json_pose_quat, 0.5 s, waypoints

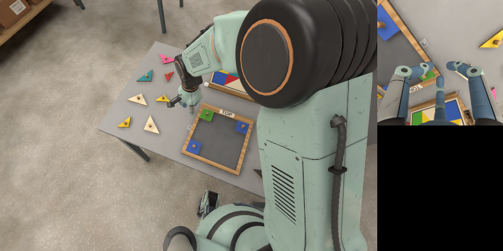R 361 352 85, 1 0 -100, 87 49 1, 30, tips 0 -23 146, 20 12 147, -20 12 146. Base. Head 21 67. Camera 26 231 714, 37 14 -92, 36 -93 0
{"arm": {"position": [0.361, 0.352, 0.085], "rotation": [0.005, 0.504, 0.864, 0.003], "gripper": 0.030, "thumb": [0.000, -0.023, 0.146], "index": [0.020, 0.012, 0.147], "middle": [-0.020, 0.012, 0.146]}, "base": [0.000, 0.000, 0.000], "head": [0.366, 1.166]}

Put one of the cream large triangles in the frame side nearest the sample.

{"arm": {"position": [0.448, 0.397, 0.072], "rotation": [0.003, 0.510, 0.860, -0.003], "gripper": 0.031, "middle": [-0.020, 0.011, 0.147]}}
